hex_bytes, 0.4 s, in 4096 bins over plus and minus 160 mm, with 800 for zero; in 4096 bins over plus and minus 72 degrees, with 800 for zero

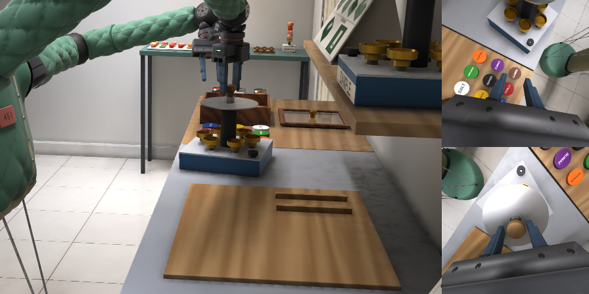R 34 330 1769, -1 100 1, 61 0 79, 46. L -18 349 2046, 9 88 -47, -98 -1 -19, 37. Base. Camera 547, 1 27 96, 100 -3 0

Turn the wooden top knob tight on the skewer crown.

8307745E580080080094F800800800800800800AAB800800800
